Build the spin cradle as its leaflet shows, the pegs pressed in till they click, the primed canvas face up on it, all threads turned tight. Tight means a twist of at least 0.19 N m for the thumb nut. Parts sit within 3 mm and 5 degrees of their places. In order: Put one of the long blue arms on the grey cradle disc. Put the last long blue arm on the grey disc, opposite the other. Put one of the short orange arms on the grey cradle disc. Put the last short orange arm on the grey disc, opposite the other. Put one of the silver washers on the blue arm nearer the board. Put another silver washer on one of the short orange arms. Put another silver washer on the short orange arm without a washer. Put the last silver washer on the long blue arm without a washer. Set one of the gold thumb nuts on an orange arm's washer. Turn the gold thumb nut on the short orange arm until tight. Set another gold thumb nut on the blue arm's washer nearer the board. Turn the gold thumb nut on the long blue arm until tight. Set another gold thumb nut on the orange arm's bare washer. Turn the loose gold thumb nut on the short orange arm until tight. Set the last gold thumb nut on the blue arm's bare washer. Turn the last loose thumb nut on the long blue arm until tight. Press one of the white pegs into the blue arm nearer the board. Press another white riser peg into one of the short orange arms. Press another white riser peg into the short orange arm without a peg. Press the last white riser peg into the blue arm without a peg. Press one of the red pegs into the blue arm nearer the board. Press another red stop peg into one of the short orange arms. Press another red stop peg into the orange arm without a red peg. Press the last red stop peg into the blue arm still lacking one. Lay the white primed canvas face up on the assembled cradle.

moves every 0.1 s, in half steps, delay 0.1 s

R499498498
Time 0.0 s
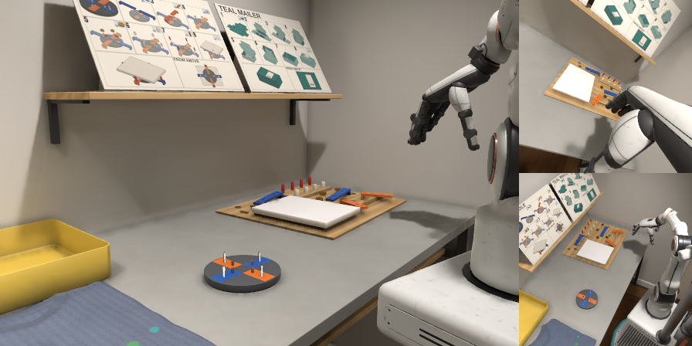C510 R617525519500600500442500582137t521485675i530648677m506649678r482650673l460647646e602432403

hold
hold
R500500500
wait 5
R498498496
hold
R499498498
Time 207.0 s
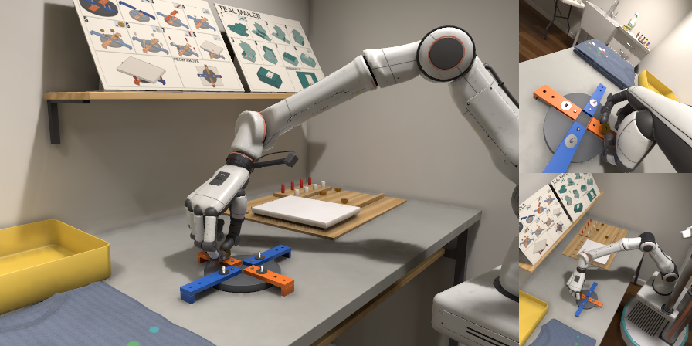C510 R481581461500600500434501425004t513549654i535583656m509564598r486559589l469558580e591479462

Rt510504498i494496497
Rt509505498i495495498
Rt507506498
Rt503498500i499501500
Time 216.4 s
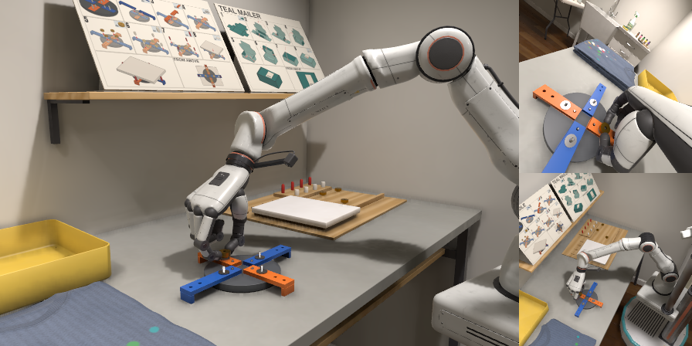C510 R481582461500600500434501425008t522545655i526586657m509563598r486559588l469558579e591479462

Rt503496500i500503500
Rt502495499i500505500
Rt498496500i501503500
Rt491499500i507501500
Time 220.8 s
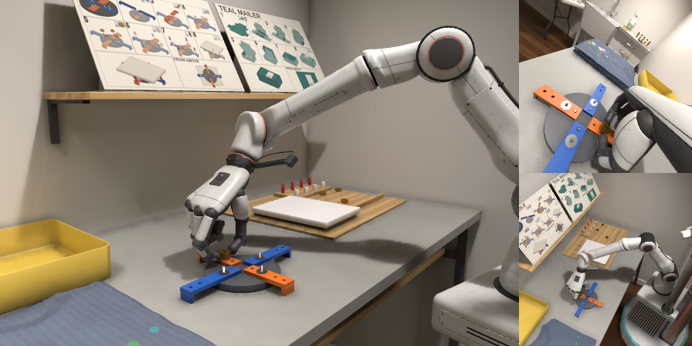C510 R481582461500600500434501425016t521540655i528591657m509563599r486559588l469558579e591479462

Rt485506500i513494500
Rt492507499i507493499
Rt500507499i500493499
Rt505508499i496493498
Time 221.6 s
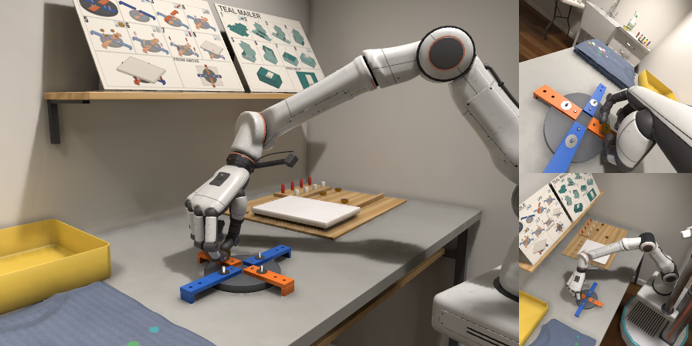C510 R481582461500600500434501425001t512550655i537582656m509563599r486559588l469558579e591479462

Rt508501498i495498498
Rt509502498i494498498
Rt509502498i493497498
Rt509503498i494497498
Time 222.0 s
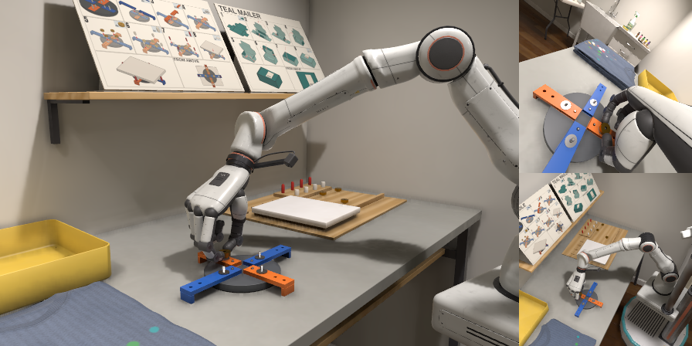C510 R481582461500600500434501425006t518546655i531585656m509563599r486559588l469558579e591479462

Rt508504498i496496498
hold
Rt503498500i499503500
Rt502495500i499506500
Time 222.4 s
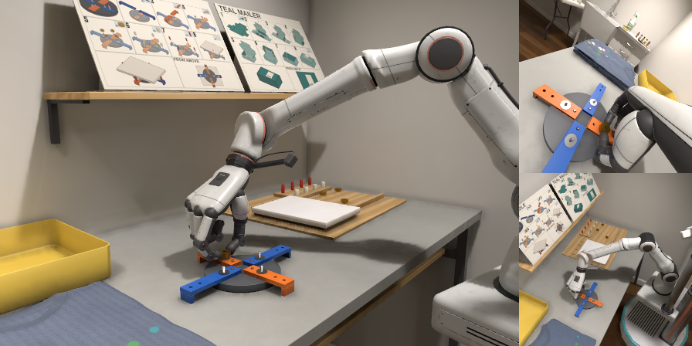C510 R481582462500600500434500425009t524544655i525586656m509563599r486559588l469558579e591479462

Rt500496500i500505500
Rt493498500i506502500
Rt487502500i512498500
Rt484505500i514494500
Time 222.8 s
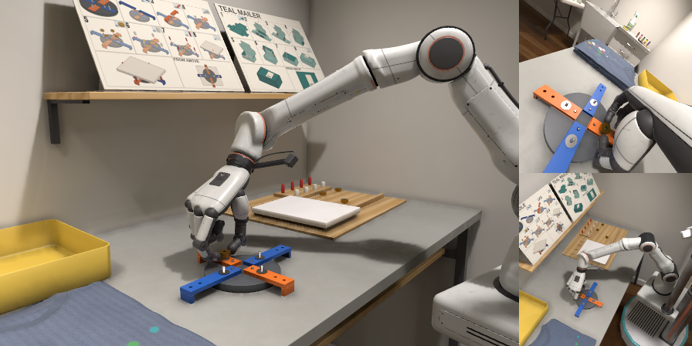C510 R481582461500600500434501425016t521540655i529591656m509563599r486559588l469558579e591479462

Rt489507500i510493500
Rt497507499i503494499
Rt503508499i497493498
Rt505508499i495493498
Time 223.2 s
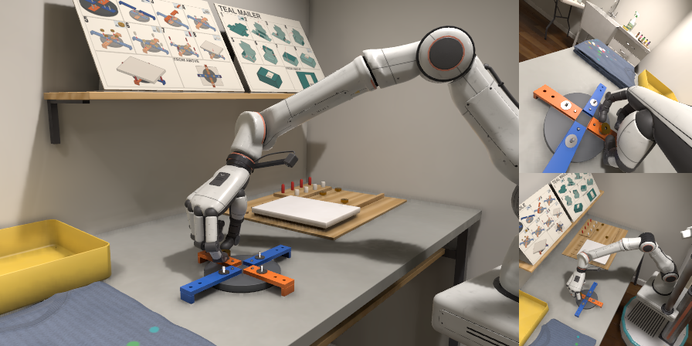C510 R481582461500600500434501425002t509550654i540582656m509563599r486559588l469558579e591479462

Rt505504500
Rt505503499
Rt506502498i496497498
Rt507501498i494498498
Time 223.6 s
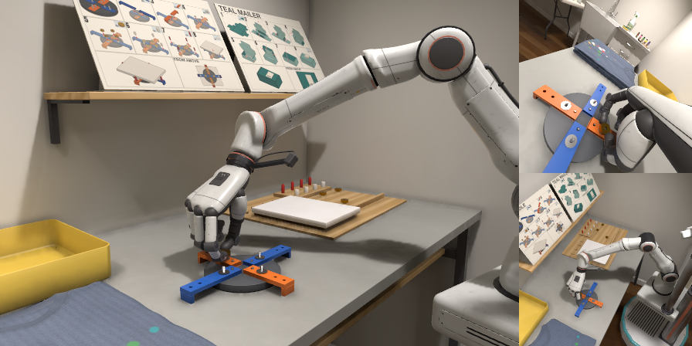C510 R481581461500600500434501425001t511550655i538581656m509563599r486559588l469558579e591479462

Rt509501499i493498498
Rt510502499i493498498
Rt510503498i494497498
Rt509504498i495496498
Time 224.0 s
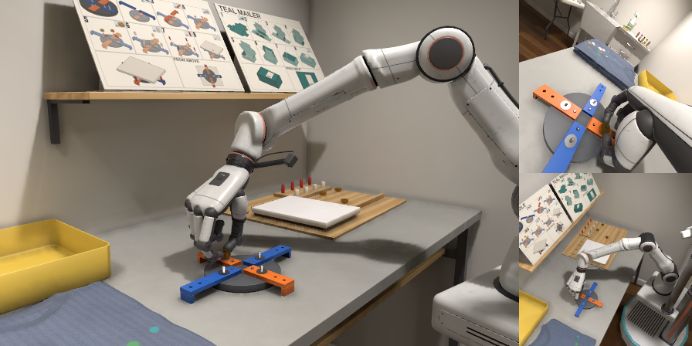C510 R481581461500600500434501425008t520545655i528586657m509563599r486559588l469558579e591479462

Rt507505498
Rt504498500i498502500
Rt503496500i499505500
Rt501495500i499505500
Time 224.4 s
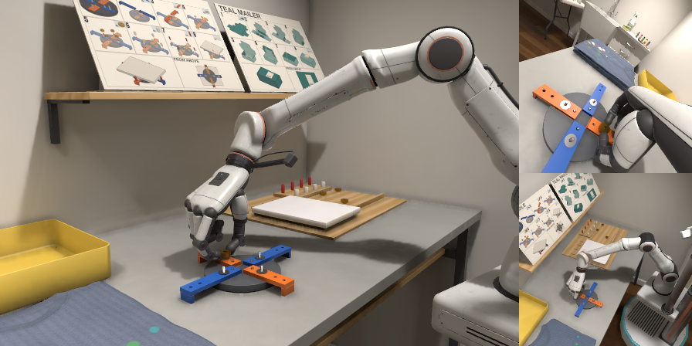C510 R481582462500600500434500425011t525544655i525587657m509563599r486559588l469558579e591479462

R504498498t496497500i504503500
Rt489500500i510499500
Rt484504500i514495500
Rt486506500i512494500
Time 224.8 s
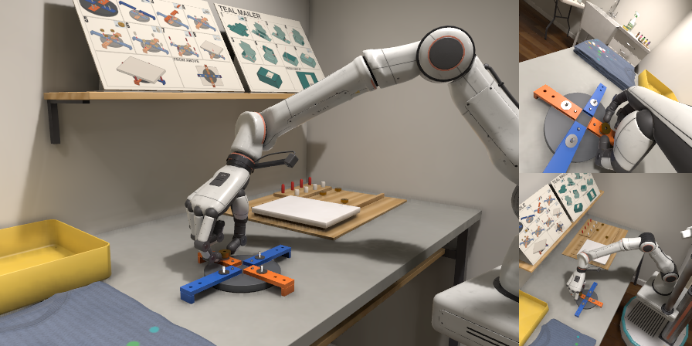C510 R481582461500600500434501425014t514541655i535589657m509563599r486559588l469558579e591479462

Rt494507499i506494499
Rt501508499i499493499
Rt505508499i495492498
Rt506505499
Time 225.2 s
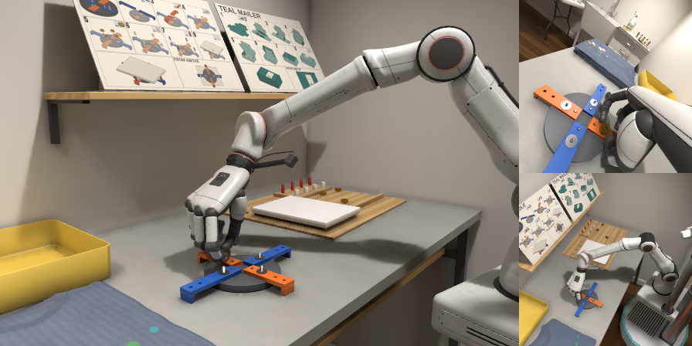C510 R481582461500600500434501425002t509550654i540582656m509563599r486559588l469558579e591479462

hold
Rt506503499i496497498
Rt507502499i495497498
Rt509502498i494498497
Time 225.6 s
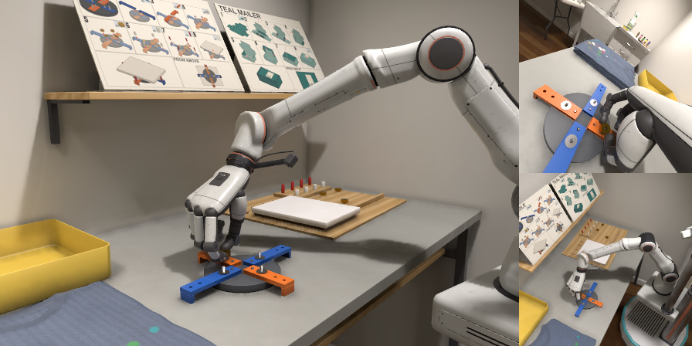C510 R481582461500600500434501425003t512549655i536583657m509563599r486559588l469558579e591479462

Rt510502498i493497497
Rt510503498i493497498
Rt509504498i494496498
Rt508504498
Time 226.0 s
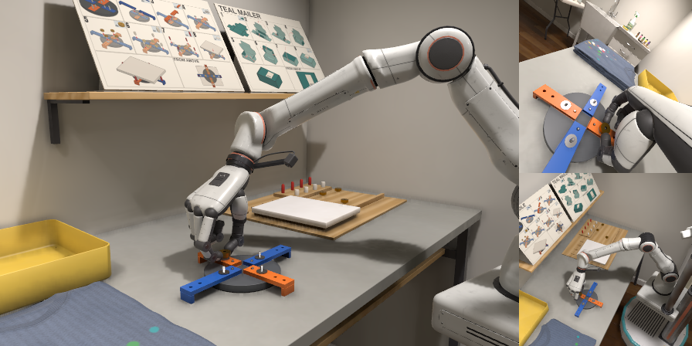C510 R481582461500600500434501425008t522546655i527586657m509563599r486559588l469558579e591479462

Rt504499500i498500500
Rt502496500i499503500
Rt501495500i499505500
Rt498496500i501504500
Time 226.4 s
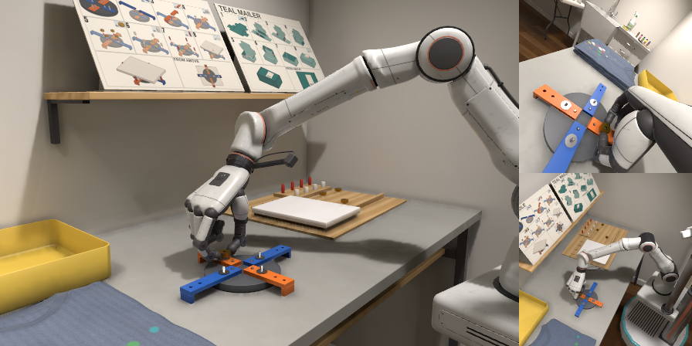C510 R481582461500600500434501425012t526543655i525588657m509563599r486559588l469558579e591479462

R502498499t492499500i507501500
Rt486503500i513497500
Rt485506500i514494500
Rt491507499i509494499
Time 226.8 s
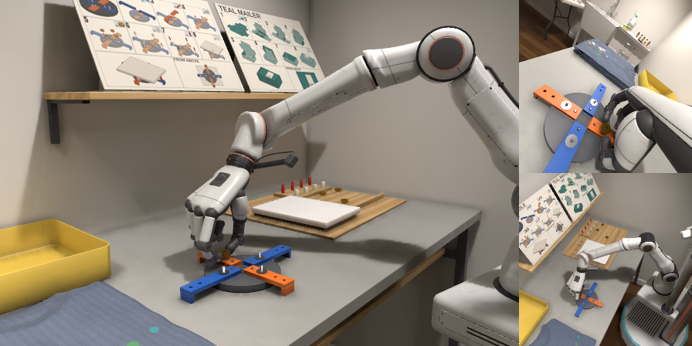C510 R481582461500600500434501425011t512543655i538588657m509563599r486559588l469558579e591479462

Rt498507499i501493499
Rt503508499i496493498
Rt505507499i495493498
Rt505504500
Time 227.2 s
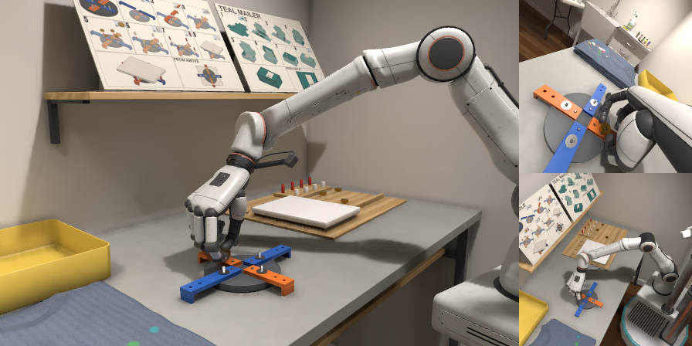C510 R481582461500600500434501425000t510551654i539582656m509563599r486559588l469558579e591479462

Rt506502499i497496498
Rt507501499i496497498
Rt507501498i494498498
Rt508502498i493498498
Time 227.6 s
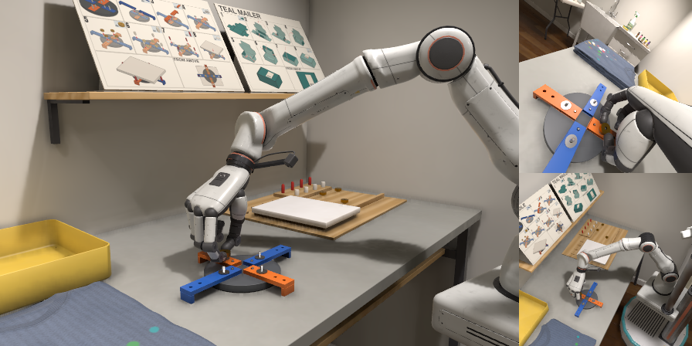C510 R481582461500600500434501425004t514548655i535583657m509563599r486559588l469558579e591479462

Rt509502498i493497498
Rt509503498i494497498
Rt509504498i496496498
hold
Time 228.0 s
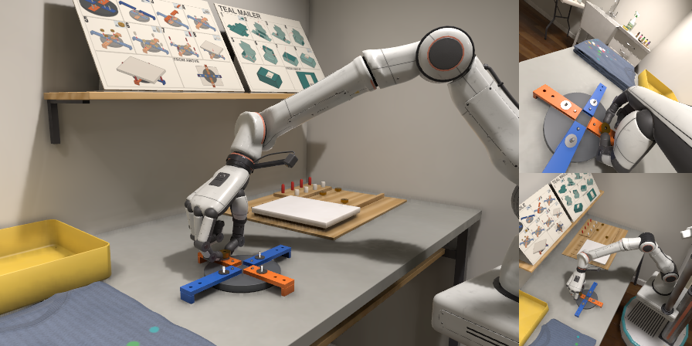C510 R481582461500600500434501425008t522545655i527586657m509563599r486559588l469558579e591479462

Rt503498500i498502500
Rt502495500i499505500
R504498498t500495500i499505500
Rt494497500i504503500
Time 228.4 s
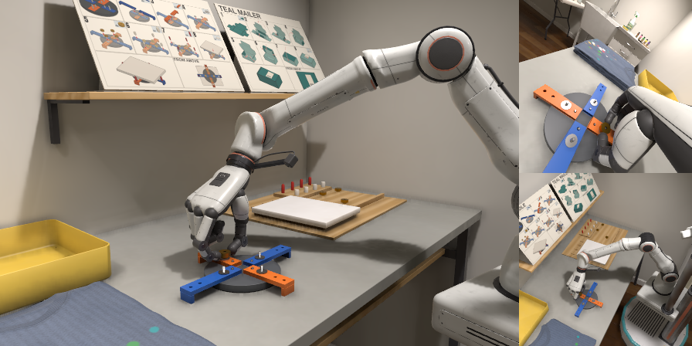C510 R481582461500600500434501425015t526541655i525590657m509563599r486559588l469558579e591479462

Rt487501500i511499500
Rt484505500i515495500
Rt488507500i511493500
Rt495507499i504494499
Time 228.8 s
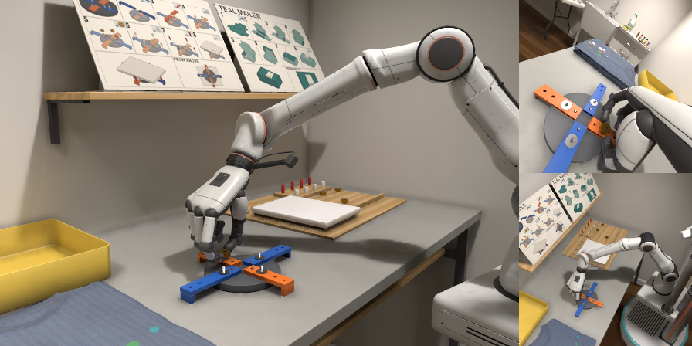C510 R481582461500600500434501425011t511543655i539588657m509563599r486559588l469558579e591479462

Rt502507499i498493498
Rt506508499i496493498
Rt506505500i496495499
hold
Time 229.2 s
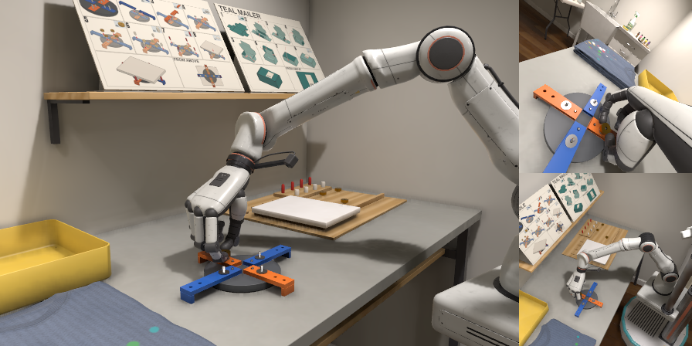C510 R481582461500600500434501425000t511551655i538581656m509563599r486559588l469558579e591479462

Rt506502499i496497498
Rt507501499i495498498
Rt509501498i494498498
Rt509502498i493498498
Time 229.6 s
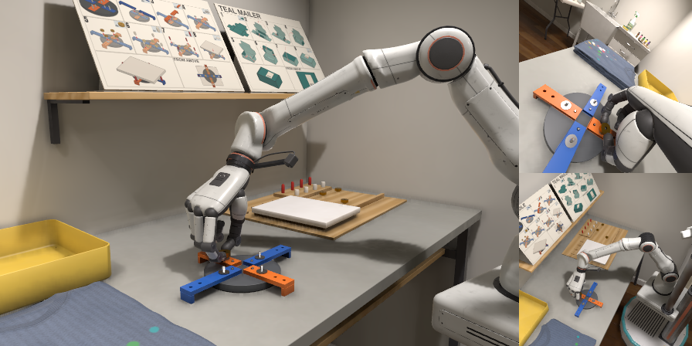C510 R481582461500600500434501425004t514548655i535583657m509563599r486559588l469558579e591479462

Rt509503498i493497498
Rt509504498i495496498
Rt508505498
Rt504499500i498501500
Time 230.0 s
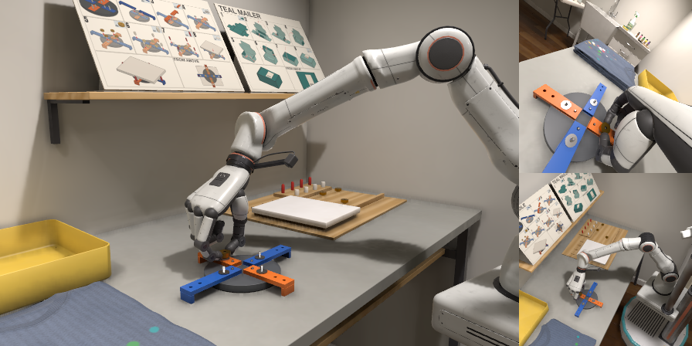C510 R481582461500600500434500425008t523545655i526586657m509563599r486559588l469558579e591479462

Rt503496500i499504500
Rt502495500i499505500
Rt497496500i502504500
Rt490500500i509501500
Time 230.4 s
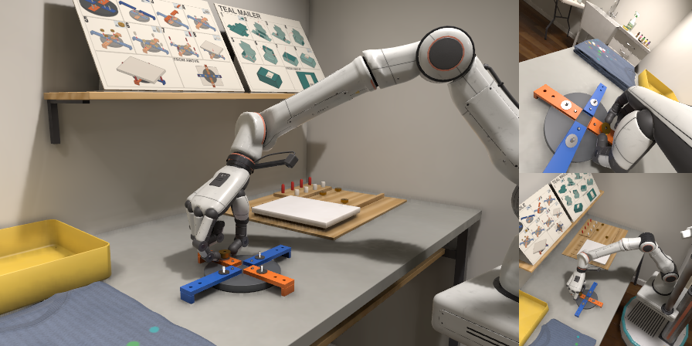C510 R481582461500600500434501425016t526540655i525591657m509563599r486559588l469558579e591479462

Rt485504500i514496500
Rt485507499i513494499
Rt492507499i507494499
Rt499507499i500494499
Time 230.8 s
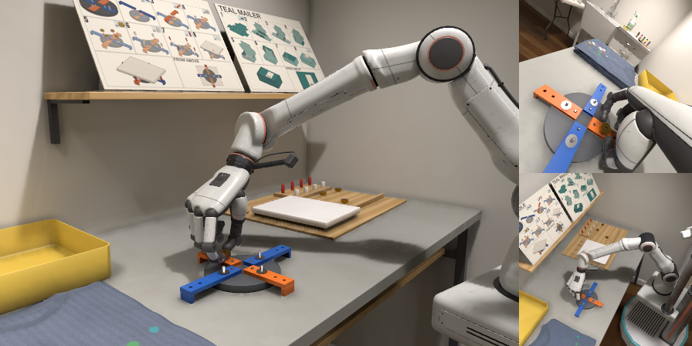C510 R481582461500600500434501425007t508546654i541585656m509563599r486559588l469558579e591479462

Rt505507499i496492499
Rt505507499i495493498
Rt505503500i497496499
Rt505502499i496497498
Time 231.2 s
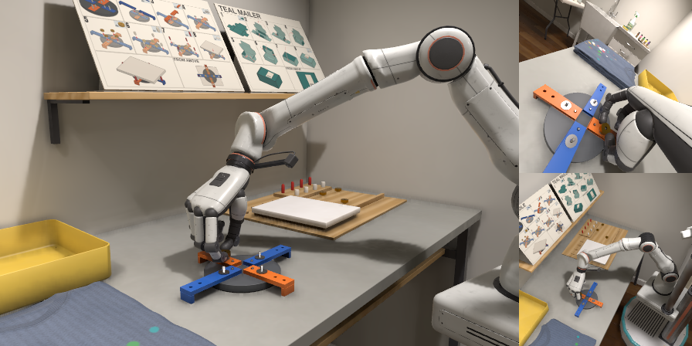C510 R481582461500600500434501425000t511551655i538581656m509563599r486559588l469558579e591479462

Rt507501499i496498498
Rt508501499i494498498
Rt509502498i494498498
Rt509502498i493497498
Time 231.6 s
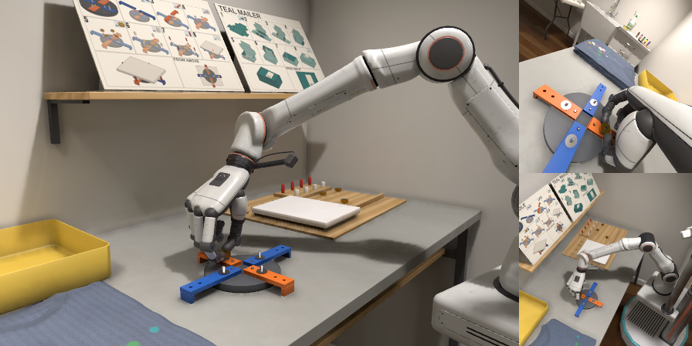C510 R481582461500600500434501425005t515547655i533584657m509563599r486559588l469558579e591479462

Rt510504498i494496498
Rt509505498i496496498
hold
Rt503498500i499503500
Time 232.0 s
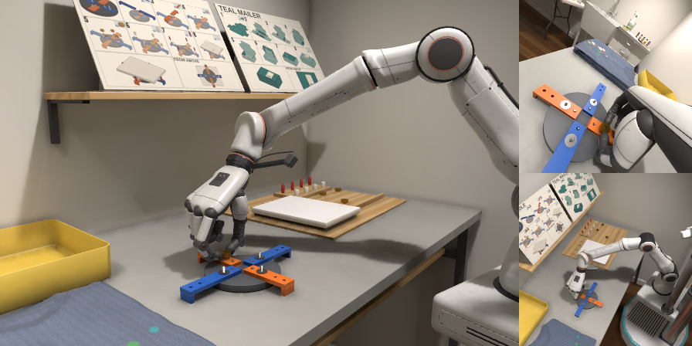C510 R481582462500600500434500425009t524545655i525586657m509563599r486559588l469558579e591479462

Rt502495500i499506500
Rt500495500i500505500
Rt493498500i506502500
Rt486502500i512497500
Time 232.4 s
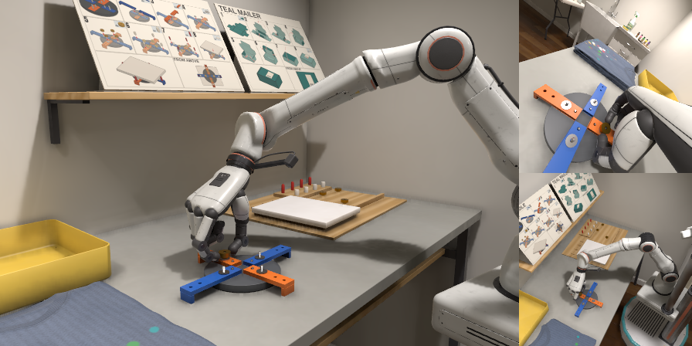C510 R481582461500600500434501425016t523540655i527591657m509563599r486559588l469558579e591479462

Rt484506500i514494500
Rt490507499i510493499
Rt497507499i503494499
Rt503507499i497493499
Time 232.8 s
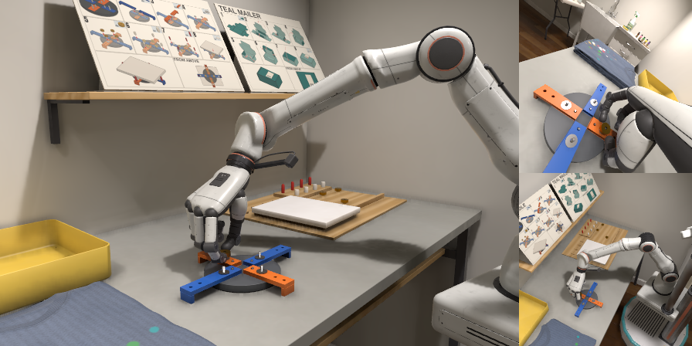C510 R481582461500600500434501425006t508546655i541585656m509563599r486559588l469558579e591479462

Rt505507499i495493498
Rt505504499
Rt505503499i496496498
Rt507502499i496497498
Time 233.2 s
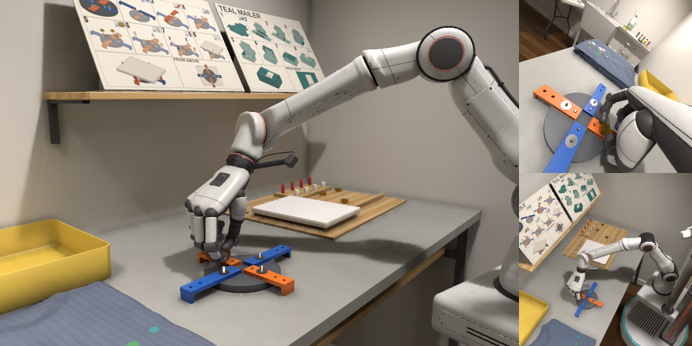C510 R481582461500600500434501425001t511550655i538582656m509563599r486559588l469558579e591479462

Rt508502499i495498498
Rt509502498i494498497
Rt510502498i493497498
Rt510503498i493496498
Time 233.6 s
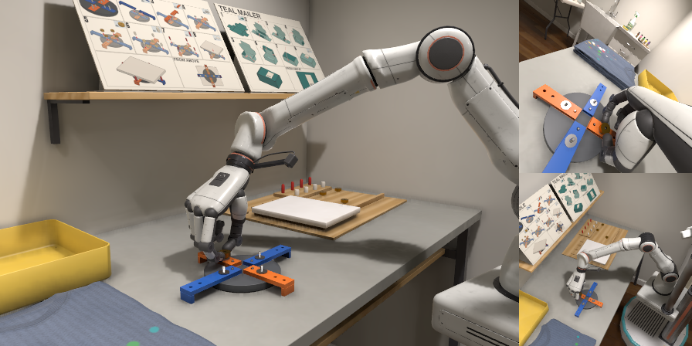C510 R481582461500600500434501425006t516547655i532585656m509563599r486559588l469558579e591479462

Rt509504498
Rt507505498i498495498
Rt504499500i499502500
Rt502496500i499505500
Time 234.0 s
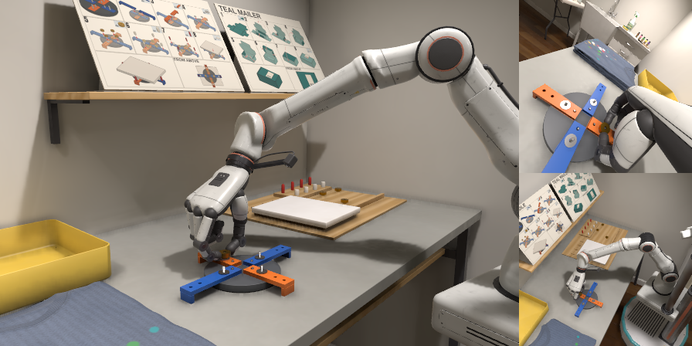C510 R481582461500600500434500425009t525544655i525587657m509563599r486559588l469558579e591479462

Rt501495500
Rt496497500i503503500
R502498499t489500500i510499500
Rt484504500i514496500
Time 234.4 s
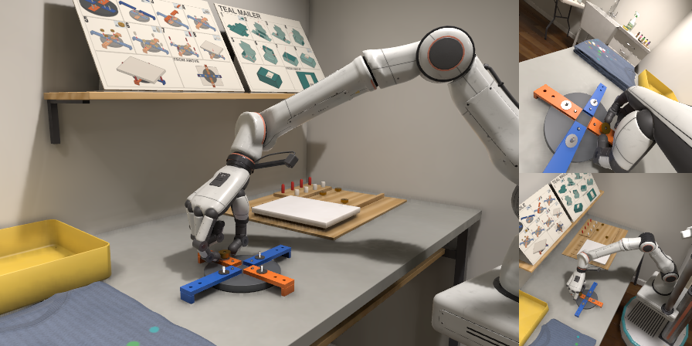C510 R481582461500600500434501425016t523540655i527591657m509563599r486559588l469558579e591479462

Rt486506499i512494499
Rt494507499i506494499
Rt501507499i499493499
Rt505508499i495492498
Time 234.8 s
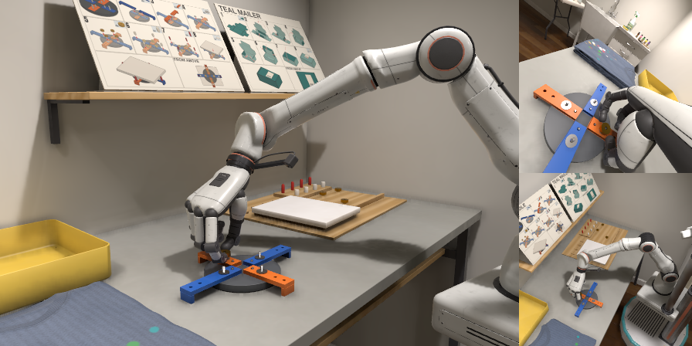C510 R481582461500600500434501425004t509548654i541583656m509563599r486559588l469558579e591479462

Rt506506500
Rt505503499
Rt506502499i496497498
Rt507502498i495497498
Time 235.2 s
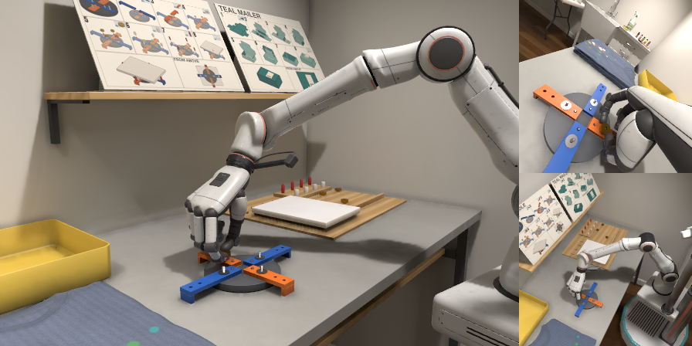C510 R481582461500600500434501425002t512549655i538582656m509563599r486559588l469558579e591479462

Rt508502499i494498498
Rt509502498i493497498
Rt509503498i493497498
Rt509504498i494496498
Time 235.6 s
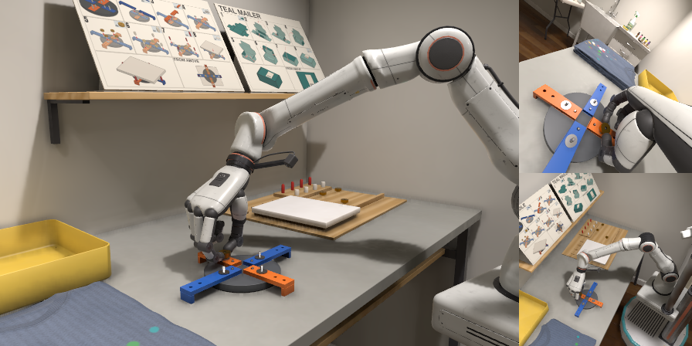C510 R481582461500600500434501425007t519546655i531585657m509563599r486559588l469558579e591479462

Rt507505498
Rt504499500i498501500
Rt502496500i499504500
Rt502495500i499505500
